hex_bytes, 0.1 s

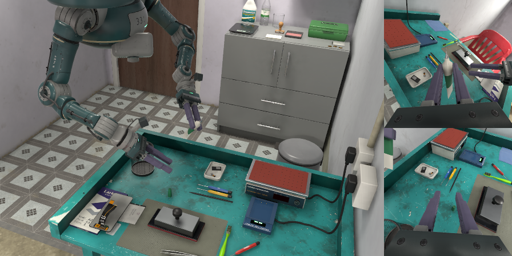R -51 689 895, 79 61 4, 5 1 -100, 34. L 36 619 1024, 23 44 -87, -79 -44 -44, 19. Camera 1497, 2 52 85, 100 -4 0

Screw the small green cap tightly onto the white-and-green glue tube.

7A28488127CB7ED82693D7FC8117E07BE7EC8E8D82
